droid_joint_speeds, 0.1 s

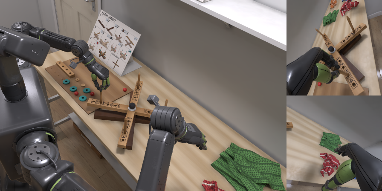R joints 84 66 -49 113 -105 97 -140, 459 -315 366, 0 0 -100, 100 0 0, 96, tips 15 -12 123, 21 106 124, 4 106 125, -13 107 122, -28 104 102. L joints 87 84 -90 130 87 -50 3, 376 246 189, -1 -2 -100, -72 70 -1, 2, tips 15 -38 124, 23 -54 125, 5 -57 125, -10 -43 56, -22 -42 51. Torso joints 438. Base. Camera 74 -659 1023, 39 63 -67, 89 -45 9

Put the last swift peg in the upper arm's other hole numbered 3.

[0.00, 0.00, 0.00, 0.00, 0.00, 0.00, 0.00, 0.00, 0.000, 0.000, 0.000, 0.000, 0.000, 0.000, 0.000, 0.000, 0.000, 0.000, 0.000, 0.000, 0.000, 0.000, 0.000, -0.06, 0.00, -0.03, 0.00, -0.06, 0.07, -0.01, 1.00, 0.000, 0.000, 0.000, 0.000, 0.000, 0.000, 0.000, 0.000, 0.000, 0.000, 0.000, 0.000, 0.000, 0.000, 0.000, 0.000, 0.000, 0.000, 0.00]
